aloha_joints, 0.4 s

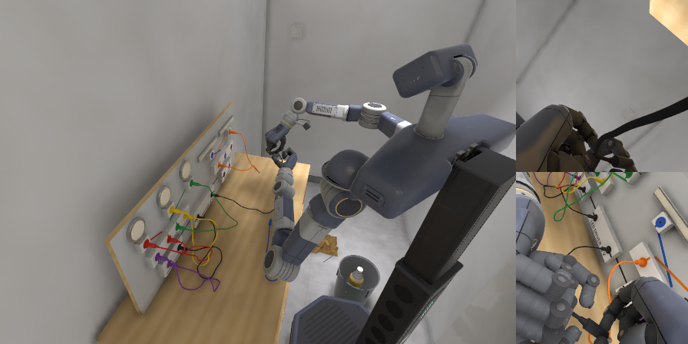R joints 10 87 -87 48 114 -64 -56, 602 35 192, 5 0 -100, 6 100 1, 0, tips 18 36 105, 19 57 108, 6 45 63, -10 42 56, -22 42 51. L joints 59 28 -92 96 -16 6 -52, 573 33 216, 98 -5 19, 5 100 0, 11, tips 17 -29 106, 18 -66 108, 6 -43 74, -10 -40 66, -22 -39 60. Torso joints 637. Base. Camera -244 698 878, 67 -45 -59, -55 -84 2
[1.027, 0.485, -1.612, 1.681, -0.284, 0.110, -0.912, 0.11, 0.017, -0.029, 0.106, 0.018, -0.066, 0.108, 0.006, -0.043, 0.074, -0.010, -0.040, 0.066, -0.022, -0.039, 0.060, 0.171, 1.516, -1.524, 0.836, 1.992, -1.121, -0.985, 0.00, 0.018, 0.036, 0.105, 0.019, 0.057, 0.108, 0.006, 0.045, 0.063, -0.010, 0.042, 0.056, -0.022, 0.042, 0.051, 0.637, 0.000, 0.000, 0.000]

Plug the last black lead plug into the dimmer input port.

[1.029, 0.486, -1.614, 1.681, -0.284, 0.111, -0.911, 0.12, 0.017, -0.029, 0.106, 0.018, -0.066, 0.108, 0.006, -0.043, 0.075, -0.010, -0.040, 0.066, -0.021, -0.039, 0.060, 0.172, 1.514, -1.524, 0.834, 1.989, -1.120, -0.984, 0.00, 0.019, 0.044, 0.101, 0.021, 0.047, 0.102, 0.006, 0.045, 0.063, -0.010, 0.042, 0.056, -0.022, 0.042, 0.051, 0.637, 0.000, 0.000, 0.000]
